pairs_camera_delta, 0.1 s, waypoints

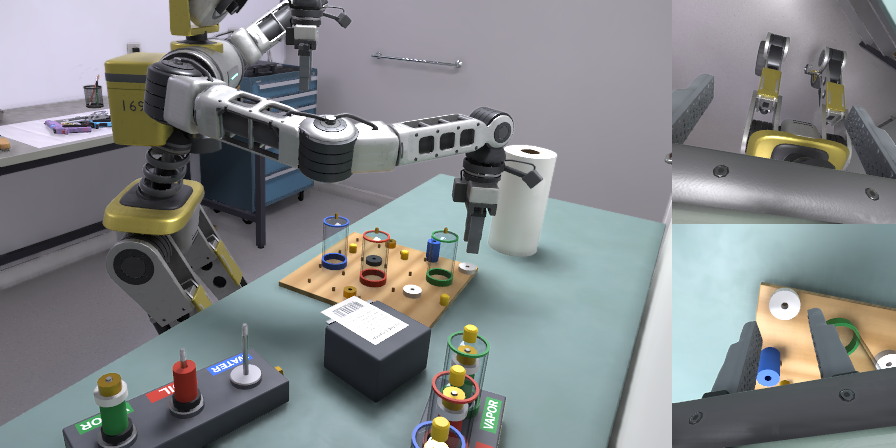R 247 31 986, -5 92 39, -12 39 -91, 40. L -70 -326 1230, -5 92 39, 0 39 -92, 110. Base. Camera 476, 5 -92 -39

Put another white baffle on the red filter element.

R: position x=-1 y=+12 z=+5 rotation rx=+0.1 ry=+1.9 rz=+0.8 | L: position x=+0 y=+0 z=+0 | base forward=+0 left=+0 turn_left=+0.0
